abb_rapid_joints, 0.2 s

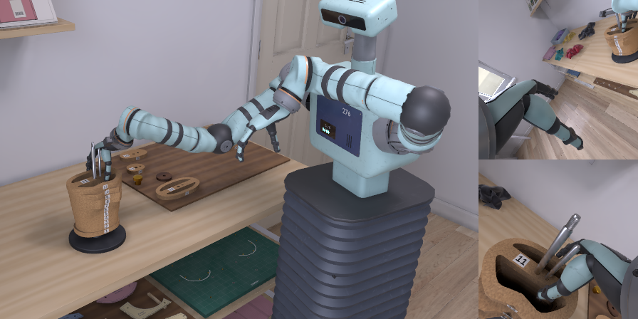R joints 60 13 6 64 14 -115 114, 673 -307 954, 25 7 -97, 28 -96 0, 67, tips 13 0 105, 18 79 105, 3 79 105. L joints 117 69 -79 127 113 -99 116, 431 119 1155, 0 0 -100, -100 0 0, 81, tips 13 10 103, 18 -89 104, 3 -90 105. Torso joints 257. Base. Camera 1071 1061 1668, -48 -77 -42, -86 50 6
T_ROB_R: MoveAbsJ [59.7,12.6,6.2,63.7,14.2,-114.7,114.2], vmax, fine, tool0;
T_ROB_R: g_MoveTo 66.7;
T_ROB_R: Set_thumb [13.0,-0.3,104.7];
T_ROB_R: Set_index [17.9,78.8,105.3];
T_ROB_R: Set_middle [3.1,79.0,105.1];
T_ROB_L: MoveAbsJ [116.8,68.9,-78.8,126.8,113.1,-98.9,115.8], vmax, fine, tool0;
T_ROB_L: g_MoveTo 80.6;
T_ROB_L: Set_thumb [12.8,10.3,103.3];
T_ROB_L: Set_index [17.8,-89.1,104.2];
T_ROB_L: Set_middle [3.4,-89.6,105.2];
Set_torso [256.8];
Set_base [0.0,0.0,0.0];

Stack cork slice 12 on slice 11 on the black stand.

T_ROB_R: MoveAbsJ [60.3,12.2,7.8,65.9,14.6,-117.7,113.6], vmax, fine, tool0;
T_ROB_R: g_MoveTo 66.9;
T_ROB_R: Set_thumb [12.4,-0.2,104.7];
T_ROB_R: Set_index [17.8,79.1,105.3];
T_ROB_R: Set_middle [3.2,79.6,105.1];
Set_base [0.1,0.0,0.0];
